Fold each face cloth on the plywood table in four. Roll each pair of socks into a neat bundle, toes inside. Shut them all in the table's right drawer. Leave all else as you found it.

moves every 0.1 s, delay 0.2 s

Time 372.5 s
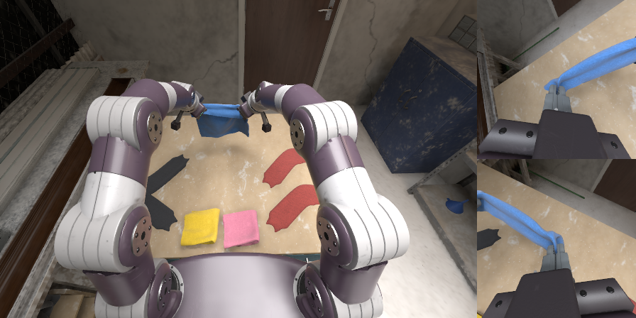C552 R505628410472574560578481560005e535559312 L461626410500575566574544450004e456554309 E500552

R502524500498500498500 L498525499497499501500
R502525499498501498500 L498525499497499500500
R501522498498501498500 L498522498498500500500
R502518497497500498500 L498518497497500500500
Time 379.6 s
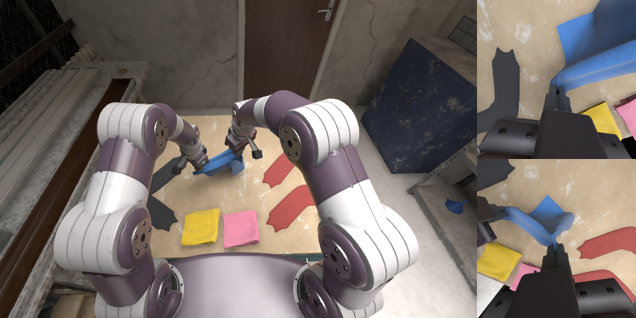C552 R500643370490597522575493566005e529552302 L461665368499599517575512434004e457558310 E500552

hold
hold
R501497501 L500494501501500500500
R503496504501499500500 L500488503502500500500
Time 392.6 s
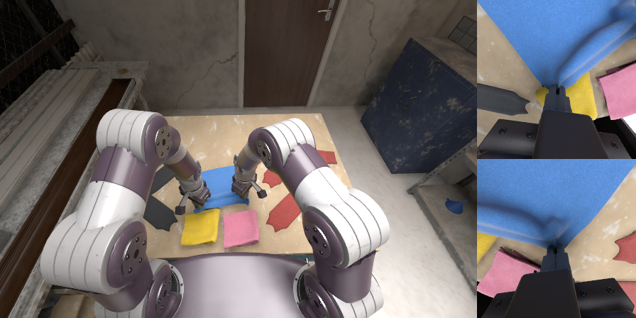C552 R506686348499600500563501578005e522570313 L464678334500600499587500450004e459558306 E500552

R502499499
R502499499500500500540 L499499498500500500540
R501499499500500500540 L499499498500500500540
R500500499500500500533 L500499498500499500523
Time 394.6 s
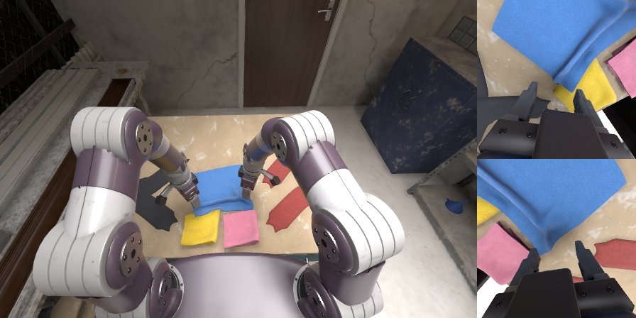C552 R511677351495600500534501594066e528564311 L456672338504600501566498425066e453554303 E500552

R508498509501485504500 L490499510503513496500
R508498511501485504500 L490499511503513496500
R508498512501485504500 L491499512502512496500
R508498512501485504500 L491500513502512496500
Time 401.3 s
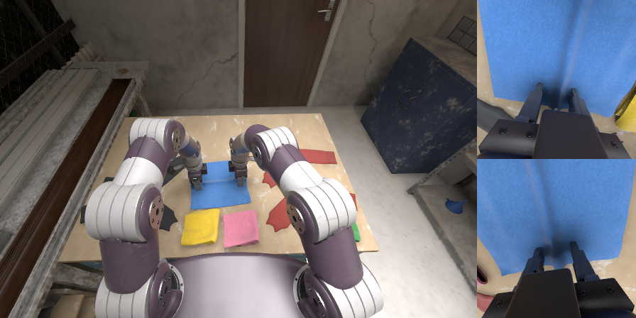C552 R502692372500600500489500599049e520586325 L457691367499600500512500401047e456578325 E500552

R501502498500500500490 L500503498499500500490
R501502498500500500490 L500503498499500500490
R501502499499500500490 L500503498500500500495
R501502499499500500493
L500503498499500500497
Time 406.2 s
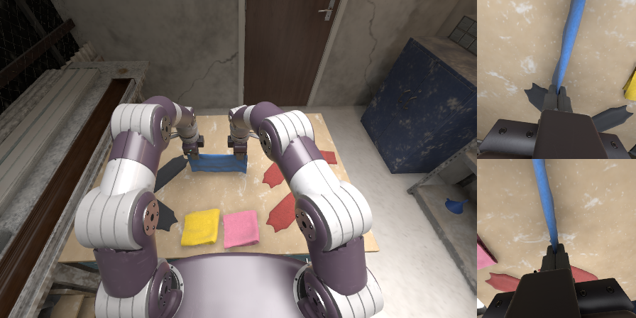C552 R502664382500600510501490600005e523571320 L457664382499600510501510400005e455565320 E500552

hold
hold
hold
hold
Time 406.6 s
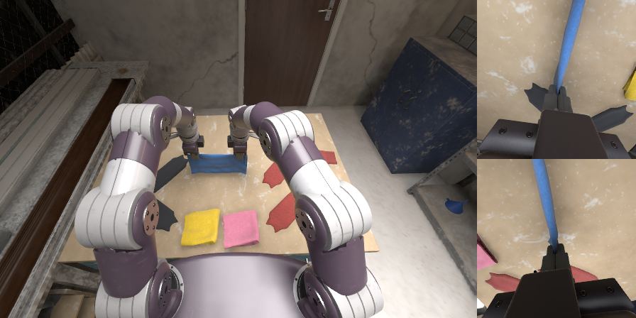C552 R502664382500600510501490600005e523571320 L457664382499600510501510400005e455565320 E500552

hold
hold
hold
hold
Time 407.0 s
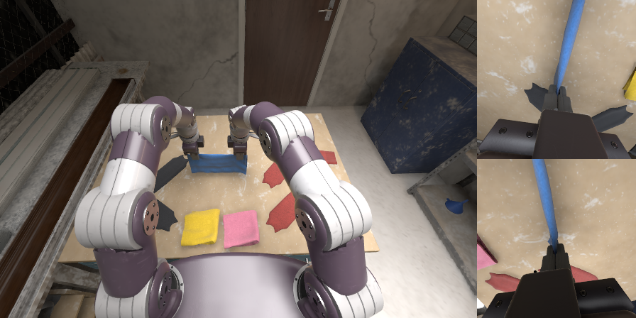C552 R502664382500600510501490600005e523571320 L457664382499600510501510400005e455565320 E500552

hold
hold
hold
hold
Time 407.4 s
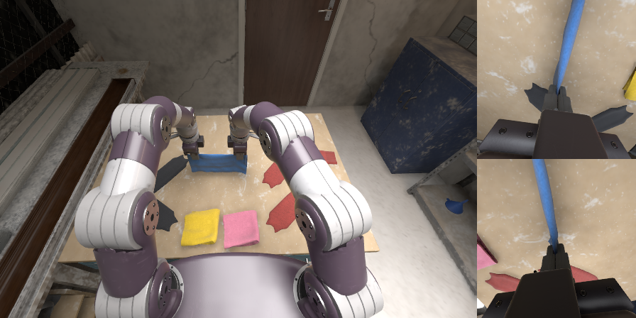C552 R502664382500600510501490600005e523571320 L457664382499600510501510400005e455565320 E500552

R501502496 L501502497
R501506494 L501506494
R500509491 L500509490
R500512488 L500511488
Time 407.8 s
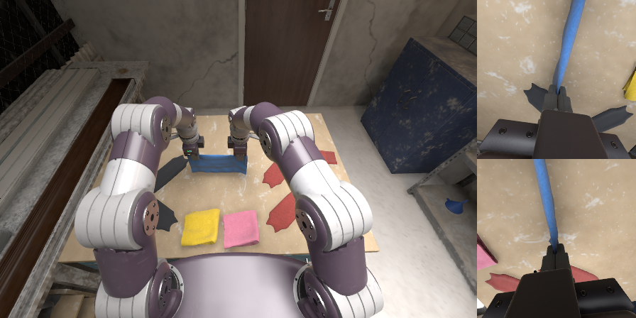C552 R502665381500599510501490599005e523571319 L457665381499600510501510400005e455565320 E500552

R501513486 L500512487
R501512486 L501513486
R501512486 L501512486
R500512487 L500512486
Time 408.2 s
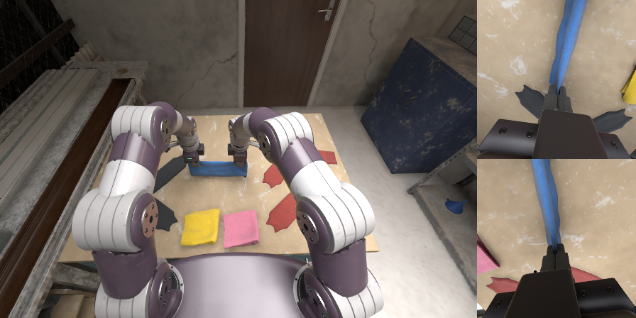C552 R502671376500599510501490599005e523571318 L457670376499600510501510400005e455566319 E500552

R500512486 L500511486
R500512486 L500511486
R501512486 L501512486
R501511486 L501512486499500500500
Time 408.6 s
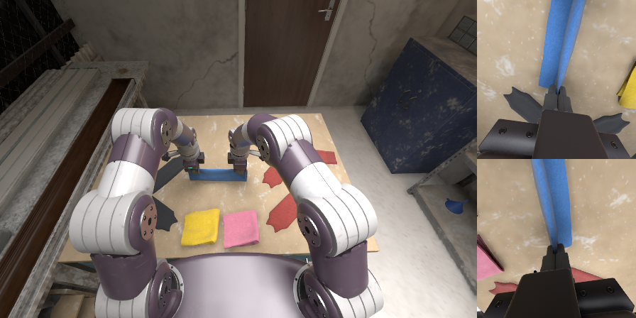C552 R502676371500599510501490599005e522572317 L457676371499600510501510400005e455567318 E500552

R501511486499500500500 L500511485
R501511485 L500511485499501500500
R500511485499500500500 L500510485
R500510485 L501510484499500500500
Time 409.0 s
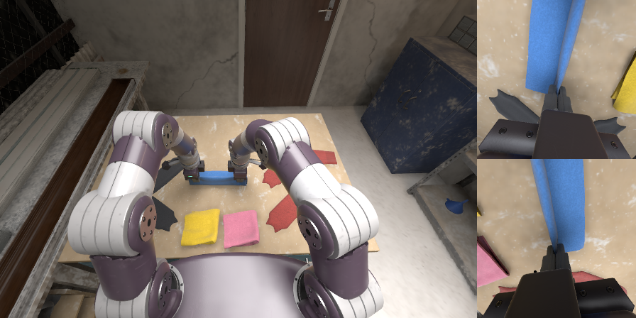C552 R502682365500600509501491600005e521573316 L457681365499600509501509400005e455568318 E500552

R501510484499500500500 L501509484
R501509484 L501509484499500500500
R501507486499501500500 L500507487499500500500
R501505490 L500505490
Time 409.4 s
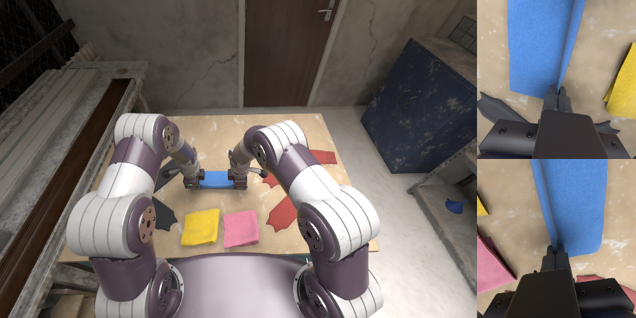C552 R502687359500600508500492600005e520574315 L457686358499600507501507400005e455569318 E500552

R500502495499500501500 L500502494
hold
hold
R501499499500500500540 L501499499500500500540
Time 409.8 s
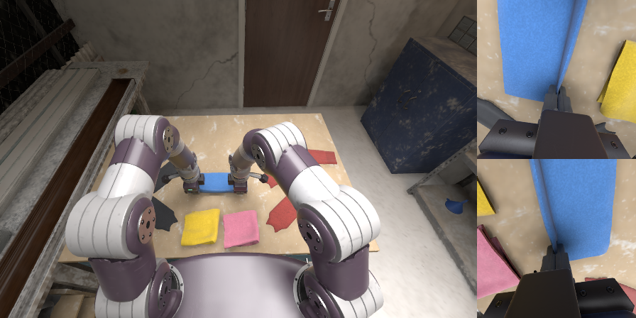C552 R502689355500600507501493600005e520574315 L457688355499600507501507400005e455570317 E500552

R500499499500500500540 L501499499500500500540
R500499499500500500540 L501499499500500500540
R500499499500500500518 L500499500500500500524
hold
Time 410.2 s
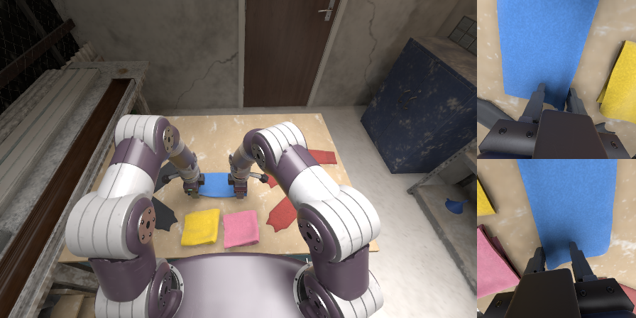C552 R502689355500600506501494600056e520574315 L457688355499600506501506400051e455570317 E500552

hold
hold
R501499499
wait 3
R500489497500500500508 L501489497
R500479495 L501479496
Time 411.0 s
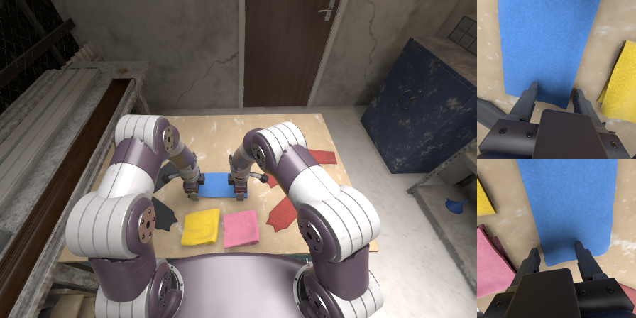C552 R502689355500600506501494600063e520574315 L457688355499600506501506400064e455570318 E500552

R500475495501502500500 L501475494
R500477495500505500500 L500476494500498499500
R499484498499510500500 L497481495499496499500
R497492501499514500500 L492489496499495498500
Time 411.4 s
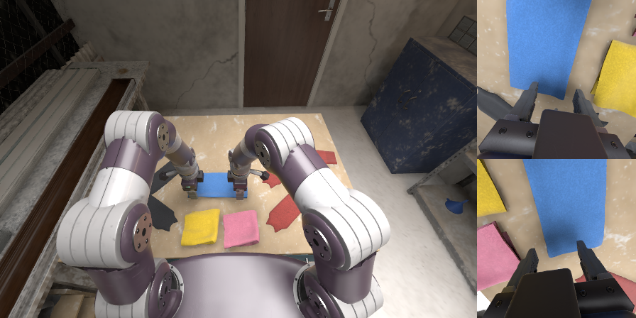C552 R502680354500600507503493600071e521569312 L457680354499600507501507400064e455564314 E500552

R494496502499516501500 L488493497499494497500
R492496503499517501500 L484494497499494498500
R491496503499516501500 L481495496499494498500
R491496503499516501500 L479495495499494498500
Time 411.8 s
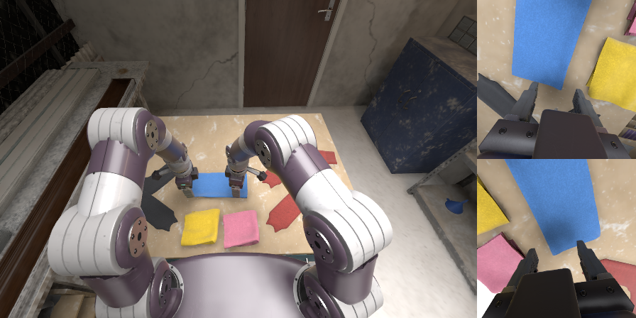C552 R500677354500600506524494597071e521566310 L453675352502600506510505401064e452560310 E500552

R490497503499516501500 L479495496499494498500
R489498504500516501500 L479496497500494498500
R489498504500516501500 L480496497500494498500
R490499503499517501500 L482496497499494498500
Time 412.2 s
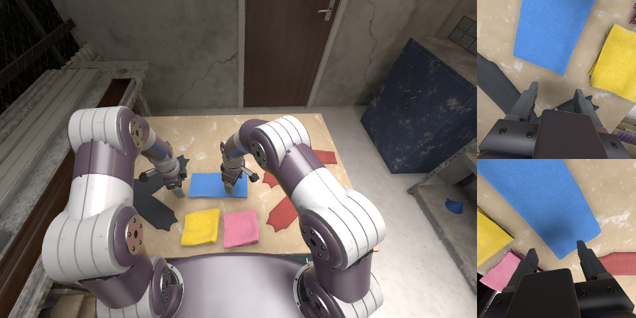C552 R495676356500600504547496588071e519567311 L443673351506600505519504402064e446559309 E500552

R492499503499517501500 L484496497499493499500
R492499503500516500500 L486495497499493499500
R493499502500516500500 L488494497500493500500
R492499503499516501500 L489495497500493500500
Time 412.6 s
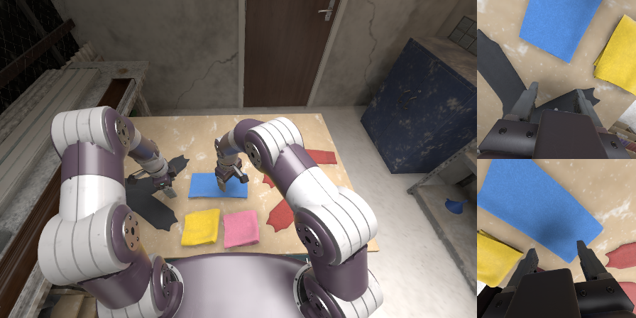C552 R491676358500600503568498573071e517569312 L435672350508600504529502404064e441559308 E500552

R493500503499516501500 L489495497499493500500
R493501503500516500500 L489495497499493500500
R493501503500516500500 L489496497499493500500
R492500503500516501500 L490496497499492500500
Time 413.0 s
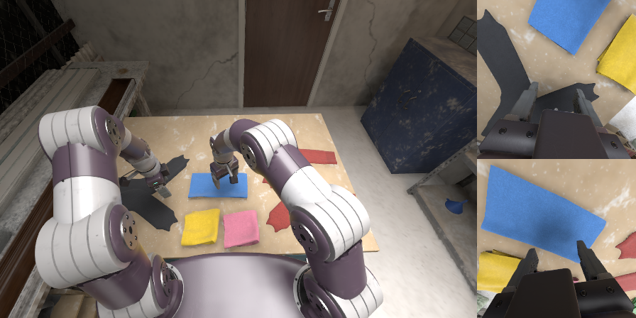C552 R488676360501600502584499554071e514572314 L430670349508600505539501408064e438558306 E500552

R493501502499516501500 L491495497500492500500
R493502503499516500500 L491495497500493500500
R493502503500517500500 L492496497499493500500
R493502503500516501500 L492496498499493500500
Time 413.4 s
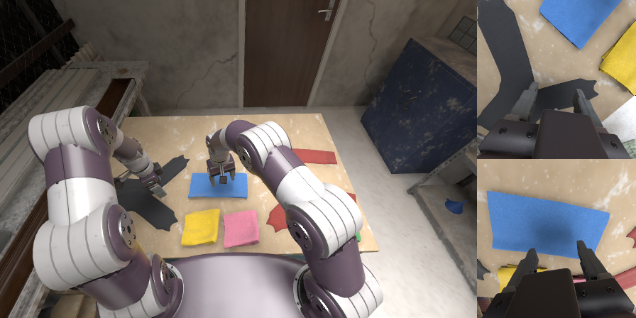C552 R484677361501600500595499531071e513574315 L425668348508600505549500413064e436557305 E500552

R494502502500513501500 L494496498500494500500
R496501501500509500500 L496497498500496500500
R499500500500504500500
hold
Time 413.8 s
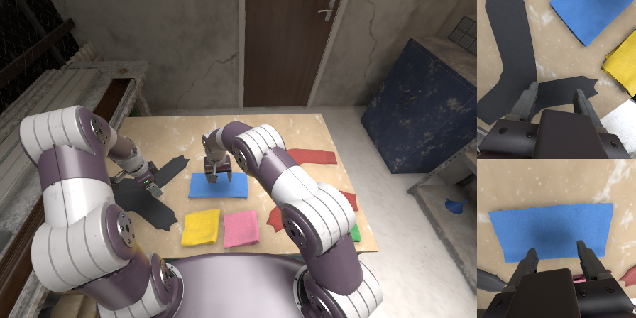C552 R481678363500600500599500510071e511577316 L422667348508600505557499418064e434556304 E500552

hold
R501499499
R500500499500501500505
R499504500
R499510501500502500500
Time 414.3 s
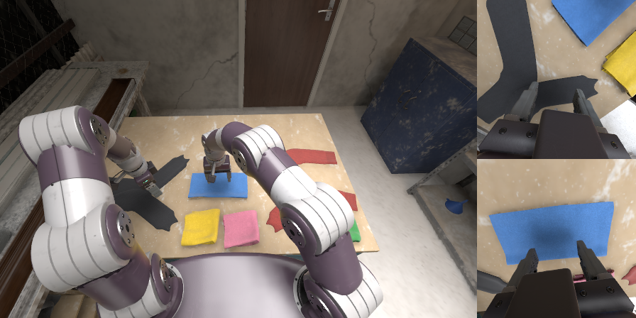C552 R481678363500600499600500508071e510578316 L422667348508600505558499418064e434556304 E500552

R498515502500504500500
R497518502501506501500
R498517502501505501500
R500515500
